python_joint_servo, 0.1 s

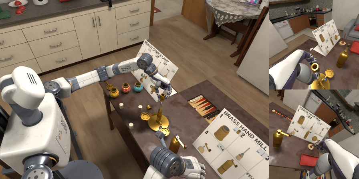R joints 78 48 -43 98 61 -99 34, 600 -291 311, 0 0 -100, 100 0 0, 96, tips 15 -12 123, 21 106 124, 4 106 125, -13 107 122, -28 104 102. L joints 73 34 -43 83 73 -79 34, 661 134 273, -10 -45 -89, -97 22 0, 22, tips 15 -28 124, 24 -64 125, 7 -65 125, -10 -42 56, -22 -42 51. Torso joints 584. Base. Camera 360 -503 1044, 15 68 -72, 98 -21 0
right.servo_j([1.357, 0.845, -0.751, 1.716, 1.057, -1.734, 0.598])
right.gripper.move(0.096)
right.move_thumb(0.015, -0.012, 0.123)
right.move_index(0.021, 0.106, 0.124)
right.move_middle(0.004, 0.106, 0.125)
right.move_ring(-0.013, 0.107, 0.122)
right.move_little(-0.028, 0.104, 0.102)
left.servo_j([1.266, 0.591, -0.755, 1.446, 1.280, -1.373, 0.588])
left.gripper.move(0.022)
left.move_thumb(0.015, -0.028, 0.124)
left.move_index(0.024, -0.064, 0.125)
left.move_middle(0.007, -0.065, 0.125)
left.move_ring(-0.010, -0.042, 0.056)
left.move_little(-0.022, -0.042, 0.051)
torso.move(0.584)
base.move(0.000, 0.000, 0.000)

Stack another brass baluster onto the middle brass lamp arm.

right.servo_j([1.357, 0.846, -0.751, 1.717, 1.058, -1.734, 0.599])
left.servo_j([1.256, 0.599, -0.762, 1.470, 1.258, -1.364, 0.600])
left.gripper.move(0.007)
left.move_thumb(0.018, -0.050, 0.117)
left.move_index(0.022, -0.052, 0.122)
left.move_middle(0.006, -0.055, 0.121)
left.move_ring(-0.011, -0.042, 0.056)
left.move_little(-0.021, -0.042, 0.051)
